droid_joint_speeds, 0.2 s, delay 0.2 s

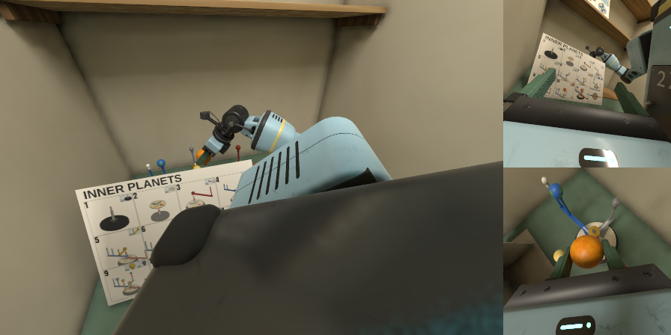R joints -19 61 60 112 -104 69 -3, 397 -611 182, 65 -3 -76, -3 -100 1, 52. L joints 3 -2 -11 131 -85 70 -64, 289 -2 181, 15 -94 29, -98 -10 17, 110. Torso joints 427. Base. Head -80 37. Camera 118 -86 551, 14 -79 -60, -98 -18 0

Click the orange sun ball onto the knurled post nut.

[0.09, 0.23, -0.22, -0.25, 0.02, -0.16, 0.01, 0.61, 0.01, 0.00, 0.00, -0.01, 0.00, 0.00, 0.00, 0.00, 0.000, 0.000, 0.000, 0.00, 0.00, 0.00]
